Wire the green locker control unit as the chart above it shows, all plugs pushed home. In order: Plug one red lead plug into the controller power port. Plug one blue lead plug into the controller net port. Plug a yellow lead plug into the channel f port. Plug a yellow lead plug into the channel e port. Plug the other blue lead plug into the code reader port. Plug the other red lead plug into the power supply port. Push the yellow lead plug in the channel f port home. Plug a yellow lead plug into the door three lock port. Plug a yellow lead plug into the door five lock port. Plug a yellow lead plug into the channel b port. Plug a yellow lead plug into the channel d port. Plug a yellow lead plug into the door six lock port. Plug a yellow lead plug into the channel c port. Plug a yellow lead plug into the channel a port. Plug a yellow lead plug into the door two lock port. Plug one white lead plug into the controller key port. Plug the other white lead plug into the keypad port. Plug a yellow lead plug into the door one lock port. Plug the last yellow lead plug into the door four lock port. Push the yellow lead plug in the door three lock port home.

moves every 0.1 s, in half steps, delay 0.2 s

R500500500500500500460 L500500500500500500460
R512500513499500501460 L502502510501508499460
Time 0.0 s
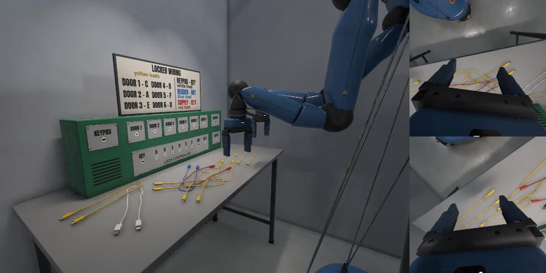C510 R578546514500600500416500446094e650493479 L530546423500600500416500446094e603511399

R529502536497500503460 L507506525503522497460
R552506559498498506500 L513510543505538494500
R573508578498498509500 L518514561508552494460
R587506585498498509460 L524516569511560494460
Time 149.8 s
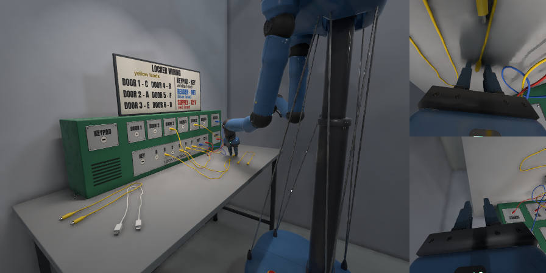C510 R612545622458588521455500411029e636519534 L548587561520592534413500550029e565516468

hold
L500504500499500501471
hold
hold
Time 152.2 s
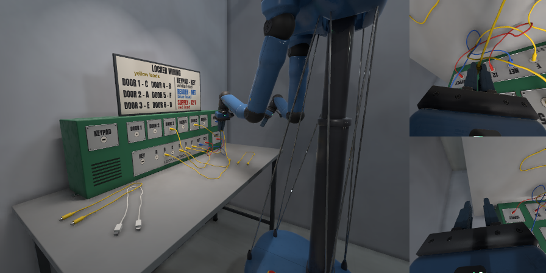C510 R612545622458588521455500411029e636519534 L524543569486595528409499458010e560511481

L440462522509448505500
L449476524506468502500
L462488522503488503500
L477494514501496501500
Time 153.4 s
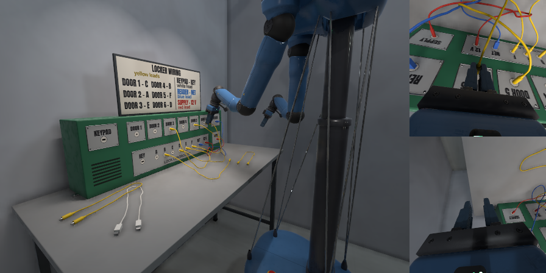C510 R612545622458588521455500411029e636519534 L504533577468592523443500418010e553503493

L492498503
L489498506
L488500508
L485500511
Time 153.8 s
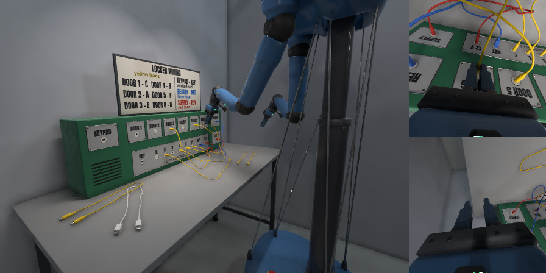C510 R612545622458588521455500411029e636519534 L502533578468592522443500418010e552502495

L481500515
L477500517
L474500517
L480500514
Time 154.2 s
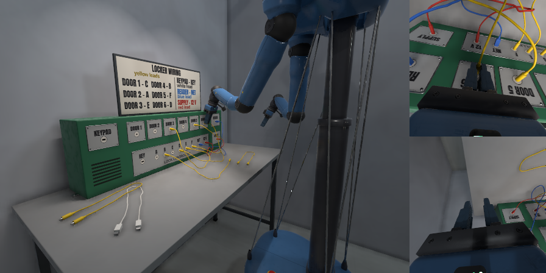C510 R613544622458588521455500411029e636519534 L501533579469593521443500418010e550500497

L482500514
L492500506
L501500499
L504498498
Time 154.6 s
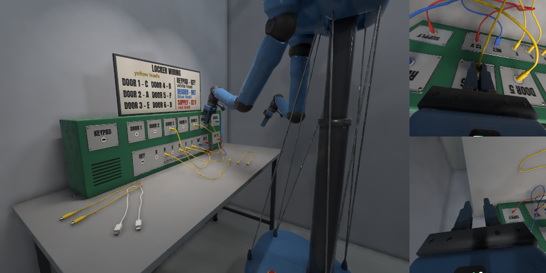C510 R613544622458588521455500411029e636519534 L501533579469593521443500418010e550500497

hold
hold
hold
L501500499500500500516
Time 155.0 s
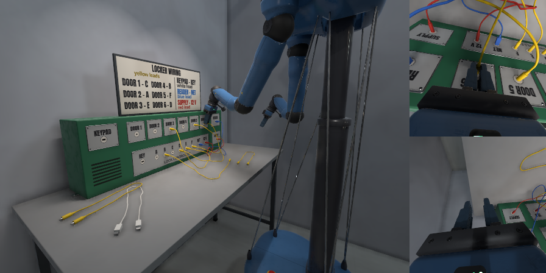C510 R612545622458588521455500411029e636519534 L501533579468592522443500418010e551501496

hold
hold
hold
hold
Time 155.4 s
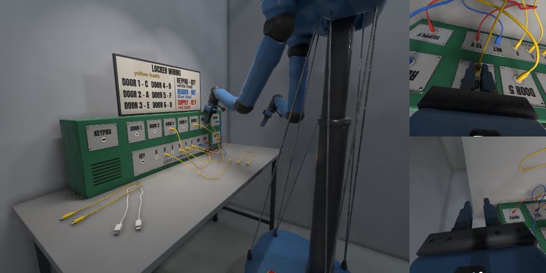C510 R612545622458588521455500411029e636519534 L501533579468592522443500418023e551501496

hold
hold
R491510489501484496500 L510472495
R480522480501466493500 L513446482500500500503
R473534470501448490500 L490452451499500499500
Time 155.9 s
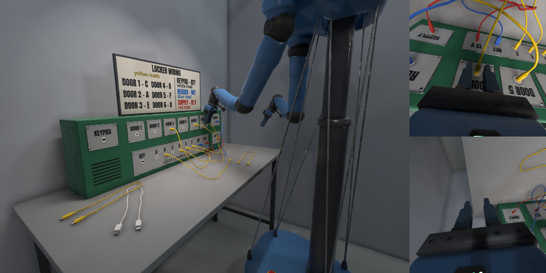C510 R612545622458588521455500411029e636519534 L501533579468592522443500418026e551501496

R467540462501434487500 L460474419496502496500
R463540454499428489500 L439498400496502496500
R465540453499428492500 L430518389496502496500
R467538452500428494500 L432526384496502496500
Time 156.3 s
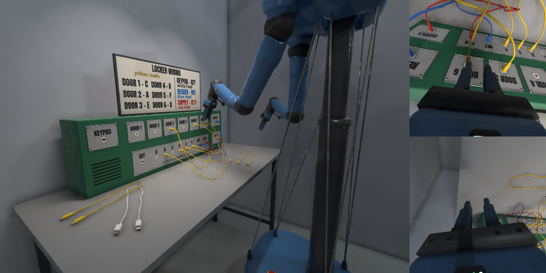C510 R606552616460591506491503400029e636519535 L499523569469593522442500418029e550503492

R472534451498426496500 L439524382497504495500
R477532453497428500500 L449522380497504495500
R480530456496434502500 L457520376497504497500
R486522461496446502500 L464520375499504499500
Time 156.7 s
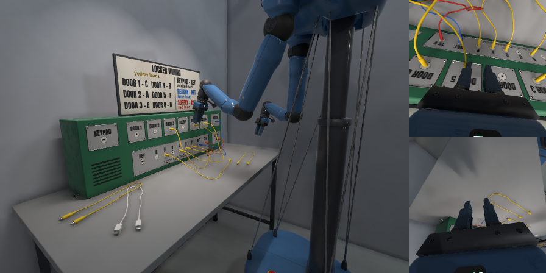C510 R599560605468593484546501411029e635519537 L484528543473594520440500420029e547509478

R491514471497460503500 L470522371500504497500
R495508485499478501500 L475522368500504497500
R498502496 L482522369501504499500
L489522370503504500500
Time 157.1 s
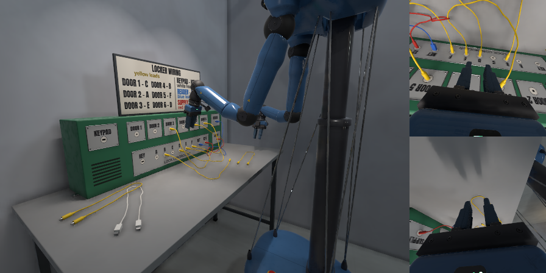C510 R596566597476592470579500438029e634519539 L476533516476595520438501422029e549514463

L495520370503504500500
L503520369503506503500
L511520370504506504500
L518520371505504507500
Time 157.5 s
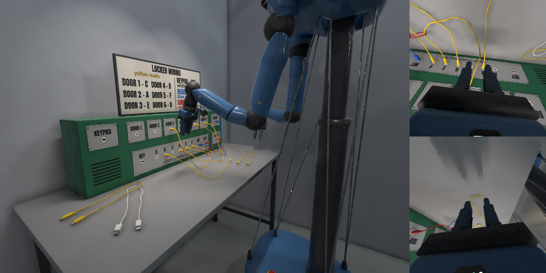C510 R595566596477592469580500441029e634519539 L473537486478595524435504424029e555517452

L524518374505502510500
L527516385505502512500
L531514399505502512500
L528512423504500511500
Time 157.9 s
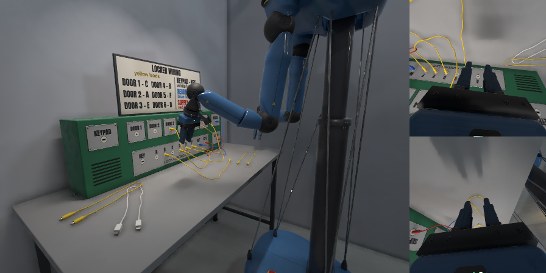C510 R595566596477592469580500440029e634519539 L477542458474592529432504427029e566519446

L521508446501500508500
L510504471499500504500
L502502491
hold
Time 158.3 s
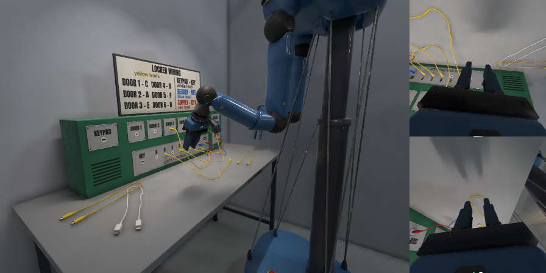C510 R596566596477592469580500440029e634519539 L483544439466588532431500428029e574519446

hold
hold
B500504500
B499511500
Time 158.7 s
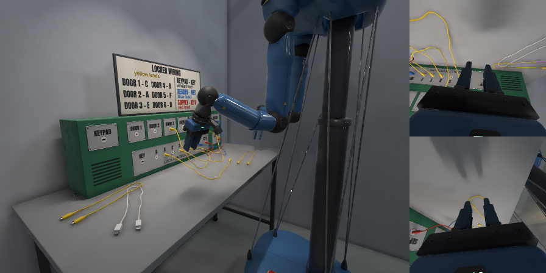C510 R595566596477592469580500440029e634519539 L483544439466588532431500428029e574519446

B499518500
B499525500
B498533500
B497539501
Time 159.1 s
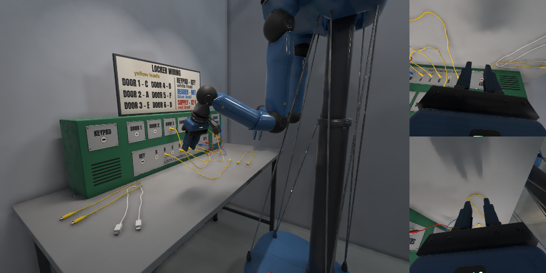C510 R594566593477592469580500440029e632519535 L481544436466588532431499428029e572519443

B497543501
B497547500
B497550500
B497552500
